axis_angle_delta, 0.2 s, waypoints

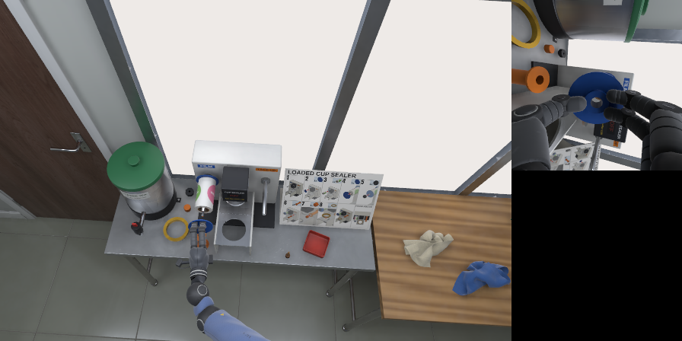R 776 -378 241, 97 12 -20, 19 5 98, 28, tips 0 -27 159, 15 24 160, -15 22 160. Base. Camera 289 -586 1550, 50 1 -86, 5 -100 3

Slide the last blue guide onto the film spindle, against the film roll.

position: 0.1 -2.9 0.1; rotation: 0.13 -0.84 -0.52 9.6; gripper: 1.3; thumb: 0.0 1.0 -0.4; index: 0.0 -0.9 -0.4; middle: 0.0 -0.8 -0.4
base: 0.0 0.0 0.0
